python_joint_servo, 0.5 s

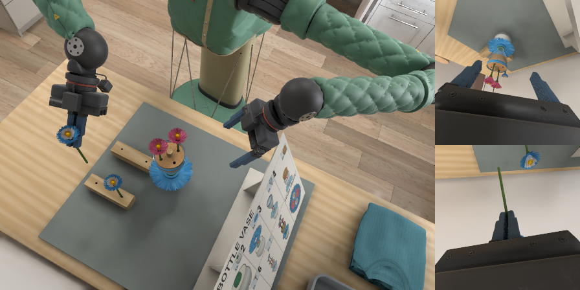R joints 131 16 -122 105 69 -44 83, 831 126 1145, 72 28 -64, -37 93 -1, 5. L joints 137 86 -117 124 109 -70 -11, 612 421 1128, 38 -43 -82, 76 65 0, 100. Torso joints 585. Base. Camera 976 545 1807, -44 -20 -88, -55 83 9
right.servo_j([2.282, 0.283, -2.130, 1.835, 1.208, -0.762, 1.455])
right.gripper.move(0.005)
left.servo_j([2.383, 1.509, -2.040, 2.171, 1.906, -1.220, -0.188])
left.gripper.move(0.100)
torso.move(0.585)
base.move(0.000, 0.000, 0.000)

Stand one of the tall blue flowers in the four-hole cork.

right.servo_j([2.349, 0.304, -2.013, 1.769, 1.527, -0.688, 1.033])
right.gripper.move(0.000)
left.servo_j([2.381, 1.510, -2.041, 2.170, 1.905, -1.218, -0.190])
torso.move(0.586)
